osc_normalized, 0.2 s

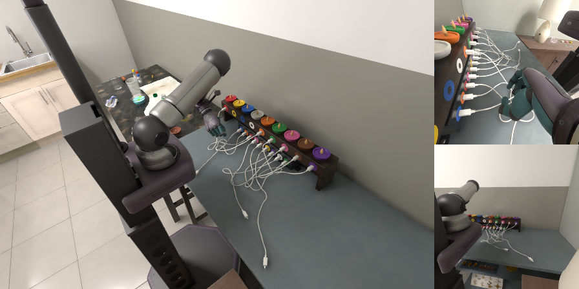R 428 159 75, 37 -33 -87, -47 -87 13, 11, tips 17 28 106, 17 65 108, 7 44 74, -10 40 66, -22 40 58. Base. Camera -40 -634 801, 35 67 -65, 82 -55 -13

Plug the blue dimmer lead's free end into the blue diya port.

[-0.169, -0.043, 0.006, 0.012, -0.011, -0.375, 0.77, 0.000, 0.000, 0.000, 0.000, 0.000, 0.000, 0.000, 0.000, 0.000, 0.000, 0.000, 0.000, 0.006, -0.003, 0.008, 0.000, 0.000, 0.000]
